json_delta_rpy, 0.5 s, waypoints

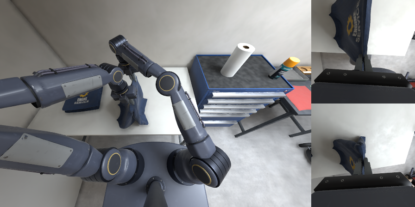R 534 143 1102, -3 -16 -99, 3 -99 16, 6. L 358 138 1102, 7 -15 -99, 3 -99 15, 5. Base. Head 0 57. Camera 43 5 1587, 54 0 -84, 0 -100 0

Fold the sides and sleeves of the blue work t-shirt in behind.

{"right": {"position": {"x": -1.1, "y": -2.6, "z": 0.5}, "rotation": {"roll": 0.6, "pitch": -0.1, "yaw": 0.0}, "grip": 0.06}, "left": {"position": {"x": 0.0, "y": -1.9, "z": 0.3}, "rotation": {"roll": 0.8, "pitch": -0.3, "yaw": 0.0}, "grip": 0.02}, "base": {"forward": 0.0, "left": -121.8, "turn_left": 0.0}}
